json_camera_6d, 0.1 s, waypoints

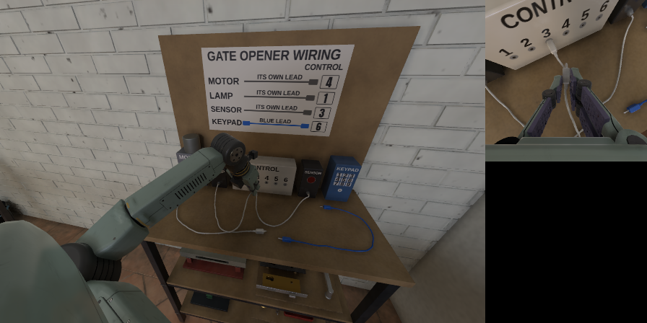R 38 100 611, 31 54 78, 80 29 -52, 12. Base. Head 36 29. Camera 491, 0 -87 -49
{"arm": {"position": [0.038, 0.100, 0.611], "rotation": [0.511, -0.788, 0.342, 0.802, 0.295, -0.519], "gripper": 0.012}, "base": [0.000, 0.000, 0.000], "head": [0.624, 0.515]}

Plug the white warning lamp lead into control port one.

{"arm": {"position": [-0.009, 0.099, 0.635], "rotation": [0.335, -0.839, 0.428, 0.921, 0.196, -0.337], "gripper": 0.007}, "base": [0.000, 0.000, 0.000], "head": [0.621, 0.515]}
